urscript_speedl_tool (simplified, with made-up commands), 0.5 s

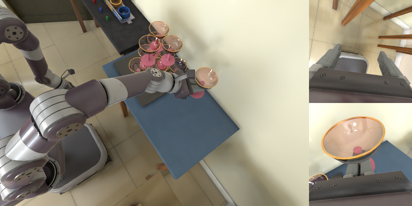R 229 540 299, 89 42 16, 18 0 -98, 9. L -349 888 399, 52 85 -5, 57 -39 -72, 94. Base. Camera 1515, 8 92 38, 100 -9 0

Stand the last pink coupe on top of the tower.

right: speedl(in_tool([0.095, -0.129, -0.173, 0.15, -0.01, -0.08]), a=5)
right: rq_move(239)
left: speedl(in_tool([0.000, 0.000, 0.000, 0.00, 0.00, 0.00]), a=5)
left: rq_move(0)
set_base([0.000, 0.000, 0.000])
